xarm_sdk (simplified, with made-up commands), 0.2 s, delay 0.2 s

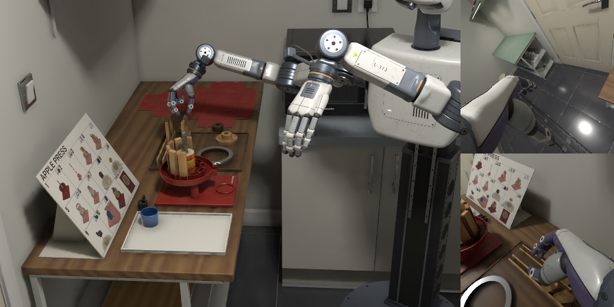R 211 -795 173, 29 29 -91, 75 -66 3, 23, tips 15 28 124, 24 66 126, 6 66 125, -10 40 66, -21 39 59. L 621 -71 417, 0 0 -100, -100 0 0, 96, tips 15 12 123, 21 -106 124, 4 -106 125, -13 -107 122, -28 -104 102. Base. Camera 1753 583 1059, -71 -54 -46, -59 81 -4
right.set_servo_cartesian([210.6, -795.3, 172.7, 178.2, -24.3, 49.2])
right.set_gripper_position(200)
right.move_thumb(14.6, 28.1, 124.0)
right.move_index(24.0, 65.8, 125.6)
right.move_middle(5.9, 65.6, 125.2)
right.move_ring(-9.7, 40.3, 65.9)
right.move_little(-21.0, 38.6, 59.2)
left.set_servo_cartesian([620.9, -71.2, 416.8, 180.0, 0.0, -90.0])
left.set_gripper_position(850)
left.move_thumb(15.1, 12.0, 123.1)
left.move_index(21.1, -105.7, 124.2)
left.move_middle(4.0, -106.2, 125.3)
left.move_ring(-12.5, -106.9, 121.6)
left.move_little(-28.1, -104.4, 102.2)
base.move(0.0, 0.0, 0.0)

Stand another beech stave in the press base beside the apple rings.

right.set_servo_cartesian([169.7, -833.5, 149.5, 179.4, -25.8, 32.2])
right.set_gripper_position(203)
right.move_thumb(14.7, 27.8, 124.1)
right.move_index(24.0, 65.3, 125.6)
right.move_ring(-9.8, 40.2, 66.0)
right.move_little(-20.7, 38.7, 59.2)
left.set_servo_cartesian([621.0, -71.2, 416.8, 180.0, 0.0, -90.0])
base.move(0.1, 0.1, 0.0)
